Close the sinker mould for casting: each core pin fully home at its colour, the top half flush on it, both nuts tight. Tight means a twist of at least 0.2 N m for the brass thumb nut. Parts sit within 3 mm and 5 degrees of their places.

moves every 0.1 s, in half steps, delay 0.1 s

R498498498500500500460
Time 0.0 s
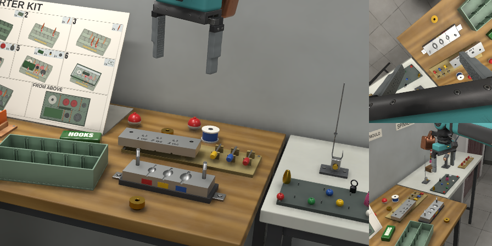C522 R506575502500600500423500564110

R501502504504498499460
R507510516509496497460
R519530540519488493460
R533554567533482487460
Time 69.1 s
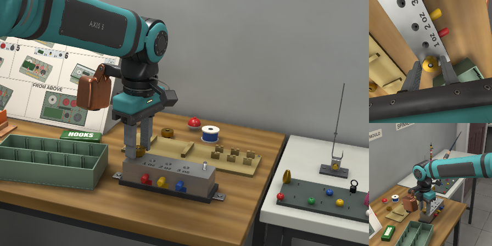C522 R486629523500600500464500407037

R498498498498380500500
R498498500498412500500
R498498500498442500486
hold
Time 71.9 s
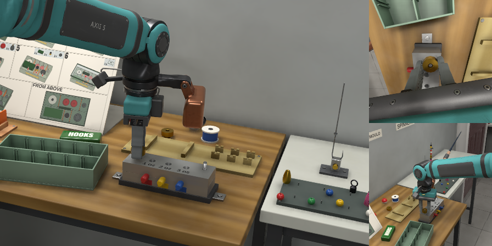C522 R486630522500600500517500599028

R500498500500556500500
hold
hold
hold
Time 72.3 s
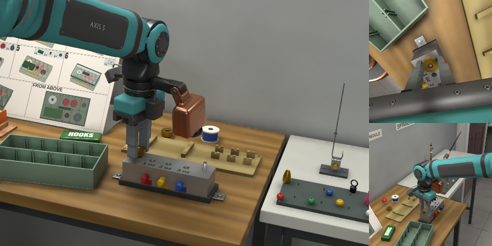C522 R486630522500600500554500584028

hold
hold
R500498500500522500500
R500498500500544500500
R500498500500568500500
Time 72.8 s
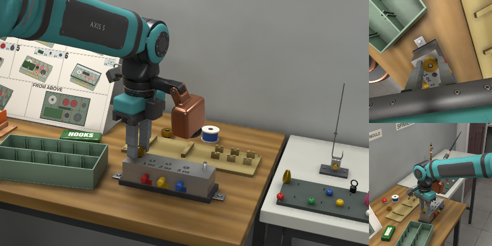C522 R486630522500600500556500583028

R500498500500580500500
R500498500500586500500
R500498500500588500500
R500498500500580500500
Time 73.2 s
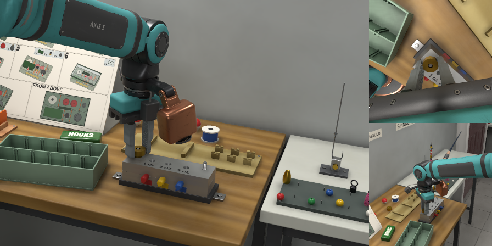C522 R486630522500600500585500553028

R500498500500566500500
R500498500500546500500
R500498500500528500504
hold
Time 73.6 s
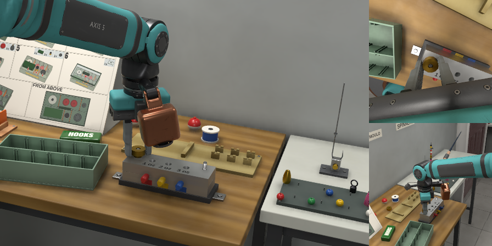C522 R486630523500600500596500527029

hold
hold
hold
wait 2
R500498500500506500513
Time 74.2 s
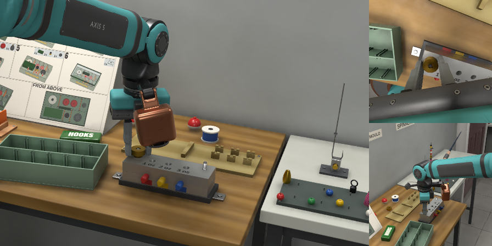C522 R486630523500600500597500523029

hold
hold
hold
R498490498502500500500
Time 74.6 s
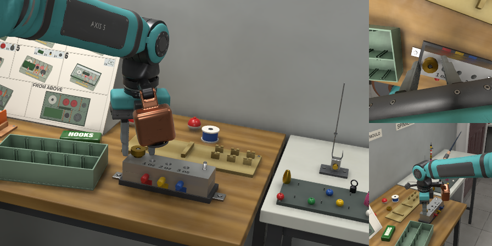C522 R486630523500600500598500521042

R498476498
R501464506504486499500
R506456521509464495500
R511460542516436493500
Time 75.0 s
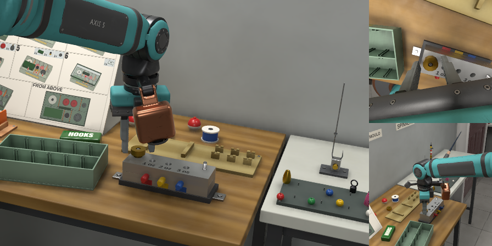C522 R486626523500600501597500524042

R516470562522410488500
R518482572528392480500
R521488579529382475500
R521492581530380469500
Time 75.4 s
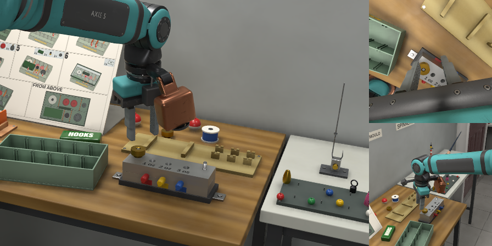C522 R488622532503599513576489564042

R522494583529380462500
R522494583528380458500
R522494583527382452500
R520494583524384445500
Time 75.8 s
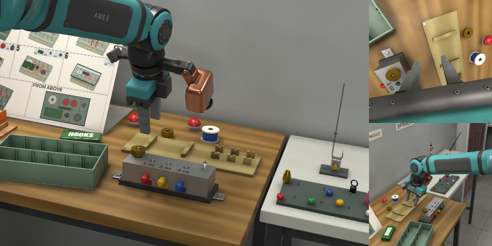C522 R491622545507595531519468593042

R520494583522386441500
R520492583521388435500
R523492581522392431500
R521498579521396426500
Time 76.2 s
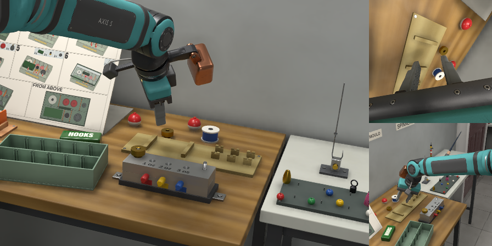C522 R494621557511589545460462584042

R521510577519402426500
R518526570517414428500
R516546558513430439500
R511560542510450453500
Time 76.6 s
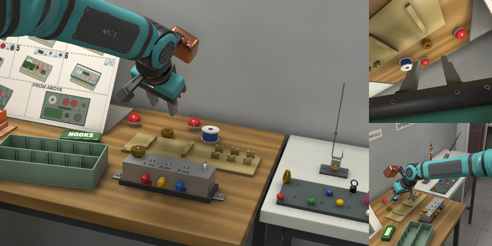C522 R498623570515577562410485540042

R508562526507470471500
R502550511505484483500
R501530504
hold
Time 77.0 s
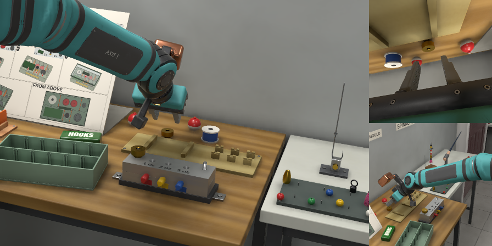C522 R499632575516572567403500523042

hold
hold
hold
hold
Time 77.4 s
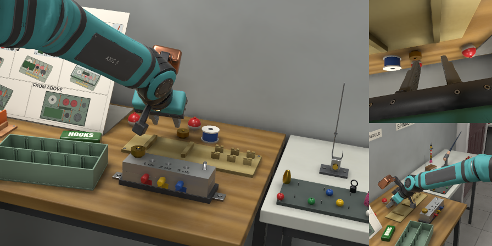C522 R499634575516572568403501523042

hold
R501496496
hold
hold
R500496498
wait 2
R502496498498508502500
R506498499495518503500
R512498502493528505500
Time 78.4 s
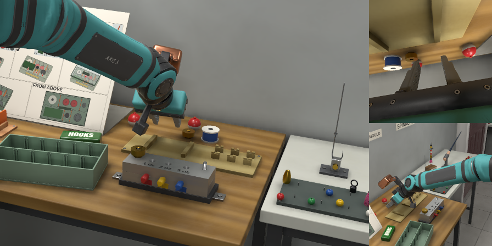C522 R499633575517572567403500523042

R516500503491534505500
R518498503493538503500
R520498501494542501500
R520496501496544501500
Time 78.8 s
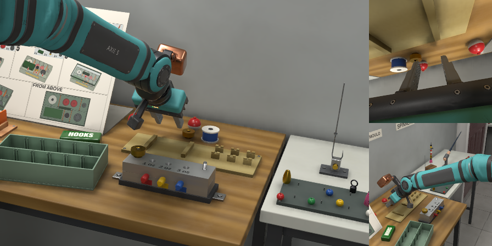C522 R502634575526576560409499541042

R520496503498544500500
R520498501498544500500
R520496501500544498500
R520496501501542496500
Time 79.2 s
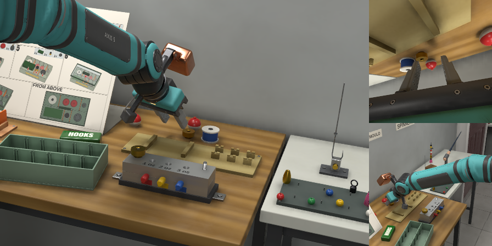C522 R505634576539577551421500561042

R520494501503542494500
R520494501505542495500
R520494503507542493500
R518494503507538493500
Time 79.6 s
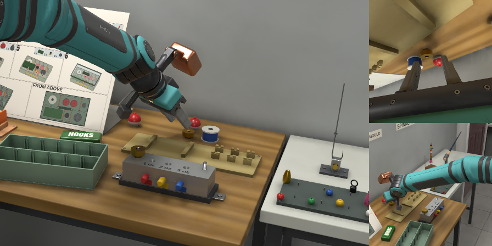C522 R507634576550576543434501575042

R516494501505534493500
hold
hold
hold
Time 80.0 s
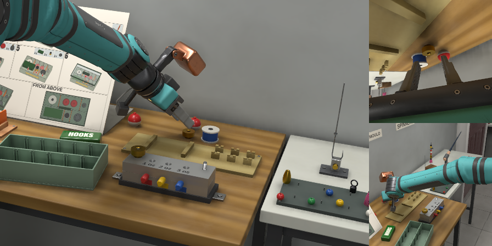C522 R510633577559573535449500586042

R500498498500502500500
hold
hold
R506506501
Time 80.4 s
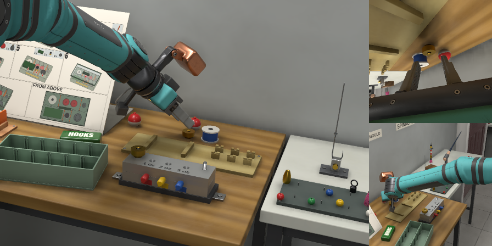C522 R510633577560572534451500587042

R511514504
R519526507502502500500
R521534508
R515534505
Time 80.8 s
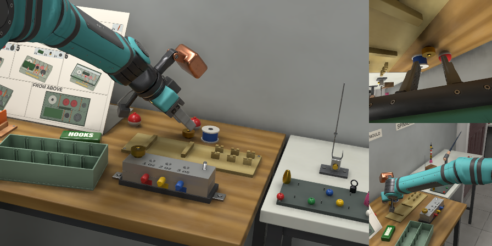C522 R512636578560572534451500587042

R510530502
R504520501
R502512498500500498460
R500504498500500498460
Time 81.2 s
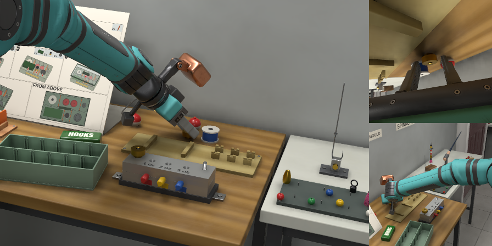C522 R514641579560572534452500588041

R500500498500500500469
hold
R500498498
R500486498
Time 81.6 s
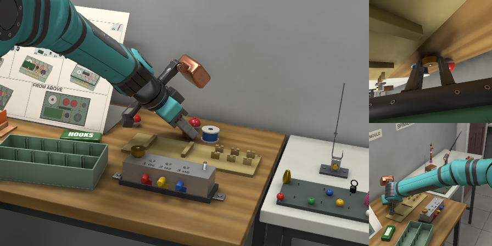C522 R514641579561572534452500588028

R501468494500498500500
R501436480500494500500
R503410460500488502500
R507404426497478504500
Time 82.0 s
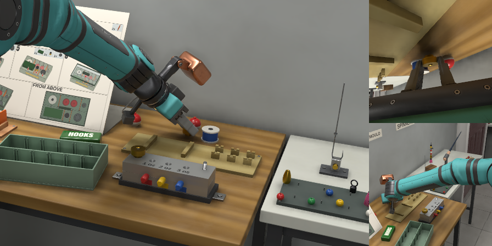C522 R514636578560572534450500587028

R511412392497468506500
R513436366497458506500
R513456352497454506500
R513474354499454504500
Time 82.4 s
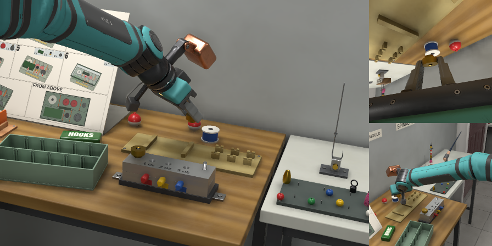C522 R515624562551575543436500577028

R514486362500456502500
R512492370500458500500
R512496374502458498500
R510496374503460496500
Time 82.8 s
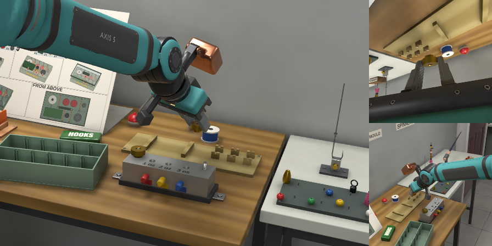C522 R517622543540575552422499562028

R510496374505460497500
R509494376507460495500
R508494394507466497500
R506496420505474497500
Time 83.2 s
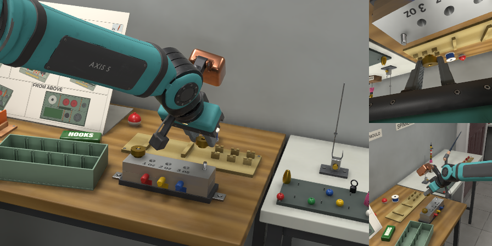C522 R519622522528573562409499542028

R503496450503484496500
hold
hold
R499496496500498500500
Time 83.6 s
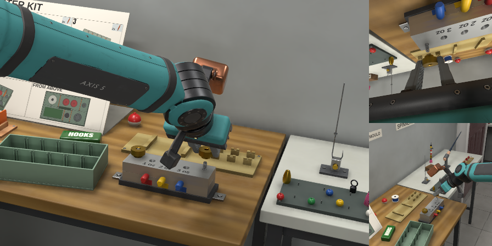C522 R520622514523572566406500533028

hold
hold
R498504500
R498512500
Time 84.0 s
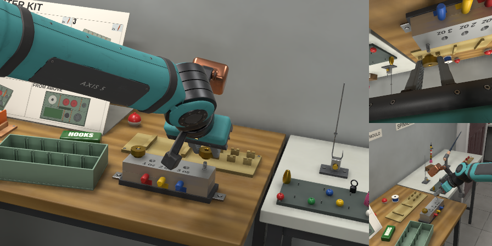C522 R520622513522572566406500533028

R498520500
R498522500500500498500
R498520500
R498518500
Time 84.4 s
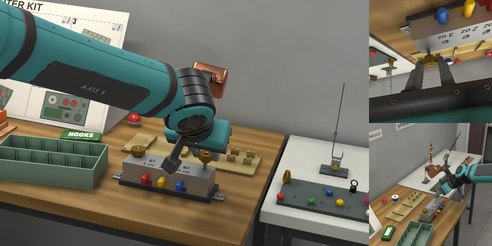C522 R520624513523572566406500533028

R498512500
hold
hold
hold
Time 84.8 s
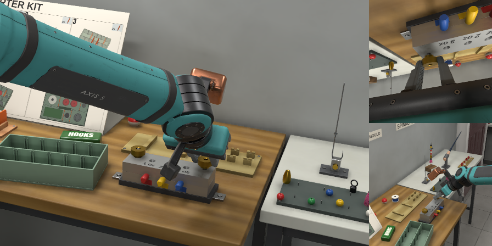C522 R519627513523572566406500533028

R498498500500500500512
hold
hold
hold
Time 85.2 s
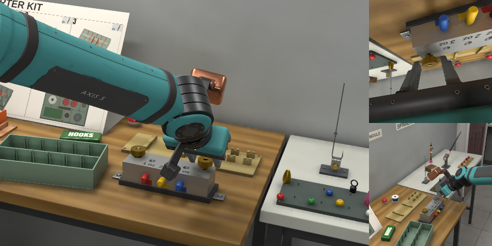C522 R519627514523572566406500533040

R498498498498500500500
R498500498489500504500
R498500498476498510500
R498502498459496515500
R499502496444494519500
